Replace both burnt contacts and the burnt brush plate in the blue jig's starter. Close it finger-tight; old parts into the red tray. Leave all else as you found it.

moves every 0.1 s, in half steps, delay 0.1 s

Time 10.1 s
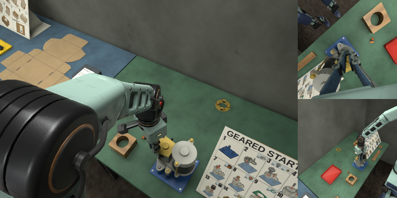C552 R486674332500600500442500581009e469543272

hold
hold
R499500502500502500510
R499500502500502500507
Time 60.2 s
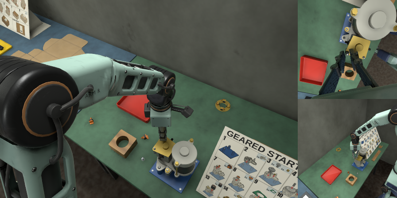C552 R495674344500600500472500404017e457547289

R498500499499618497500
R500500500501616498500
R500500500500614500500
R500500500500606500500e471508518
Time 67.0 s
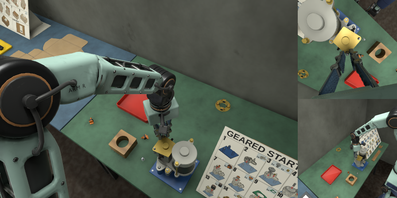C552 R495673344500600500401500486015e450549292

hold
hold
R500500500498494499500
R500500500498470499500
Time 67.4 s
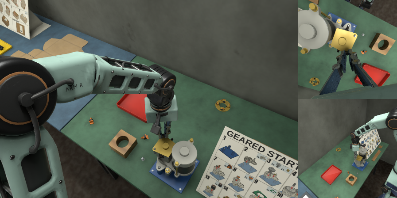C552 R495673344500600500400500494009e449549293

R500500500500442500500
R500500500502412501500
R500500500502392501500
R500500500499384502500
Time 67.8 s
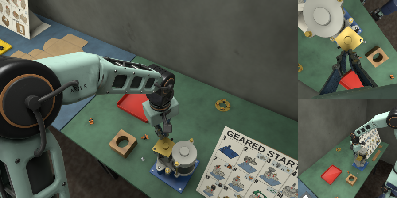C552 R495673344500600500422500437009e453548290

R500500500499382502500
R500500500501380503500
R500500500501382503500
R500500500499382502500
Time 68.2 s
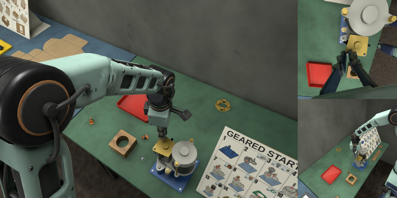C552 R495673344500600500489500401009e457547288

R500500500499382502500
R500500500501380503500
R500500500501382503500
R500500500502380501500
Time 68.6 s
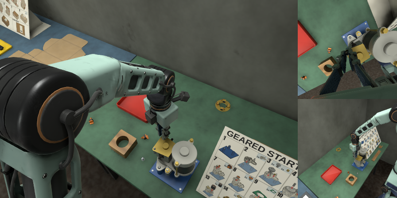C552 R495673344500600500578500437009e463546285

R500500500502380501500
R500500500499382502500
R500500500499382502500
R500500500501382503500
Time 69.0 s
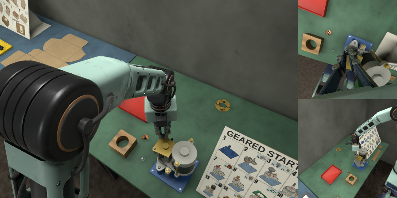C552 R495673344500600500599500511009e467546283

R500500500502382501500
R500500500500380500500
R499500502500380500500e514502494
R500500500499380502500
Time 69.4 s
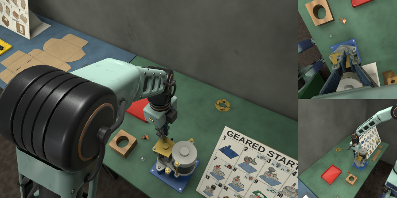C552 R495673344500600500544500590009e472547281

R500500500501384503500
R500500500501404503500
R498500499502426501500
R497500501500460500500
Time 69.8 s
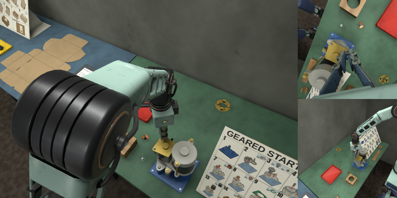C552 R495673344500600500472500596009e476547279

R500498500500488500500
hold
R500496500500500500500
hold
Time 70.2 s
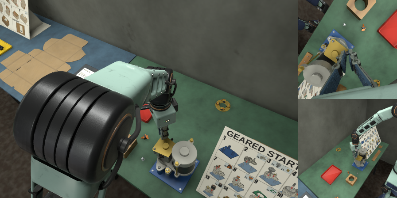C552 R495673344500600500467500594009e476547279

hold
hold
R503490503
R508482507
R527478519
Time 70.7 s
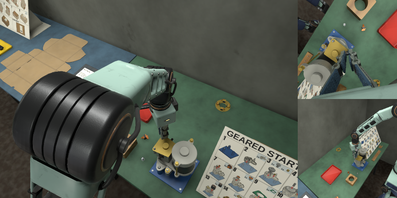C552 R495671345500600500467500594009e476547278

R546484534500504500500
R550504535500512500500
R541530530500524500500
R533564523500540500500
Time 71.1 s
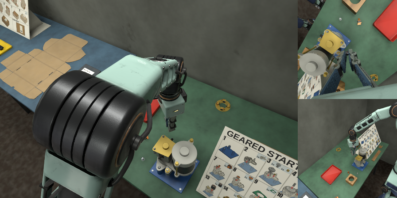C552 R504670351500600500473500596009e482552283

R527594521501554498500
R527612521501566498500
R527616521501568498500
R524604516501560498500
